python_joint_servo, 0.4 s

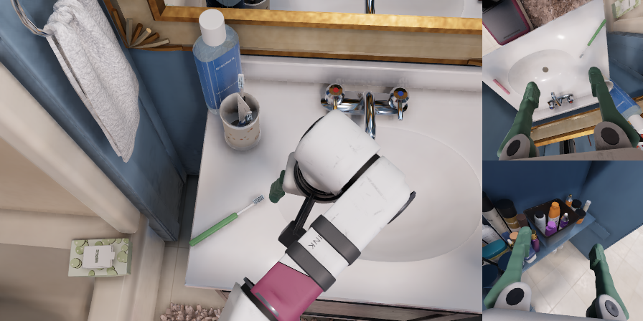R joints -19 65 128 -1 -78 -93, 383 -540 223, 60 -65 -47, -75 -65 -6, 100. L joints 18 103 126 107 -95 33, 352 408 311, 6 4 -100, 12 99 4, 86. Torso joints 729. Camera 144 452 971, 36 9 -93, 9 -99 -5
right.servo_j([-0.328, 1.126, 2.238, -0.018, -1.354, -1.623])
right.gripper.move(0.100)
left.servo_j([0.315, 1.792, 2.199, 1.867, -1.654, 0.576])
left.gripper.move(0.086)
torso.move(0.729)

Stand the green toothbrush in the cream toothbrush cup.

left.servo_j([0.235, 1.463, 2.101, 1.318, -1.726, 0.091])
left.gripper.move(0.028)
